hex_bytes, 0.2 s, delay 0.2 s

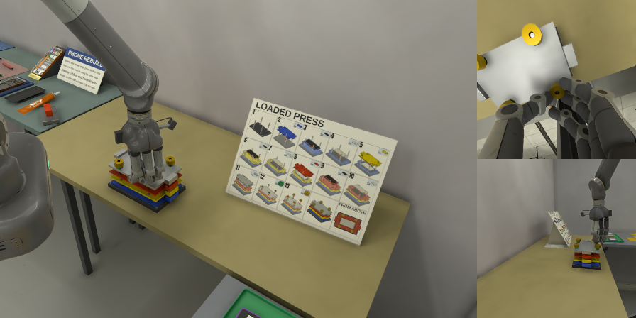R -220 679 844, -3 100 -3, 55 -1 -83, 13, tips 0 -18 174, 30 13 178, 0 18 178, -30 -4 172. Base. Camera 794, 4 58 81, 100 -7 0

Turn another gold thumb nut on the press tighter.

7FD7DC801815806B2BFFF800800800800800800800800800800800800800800800
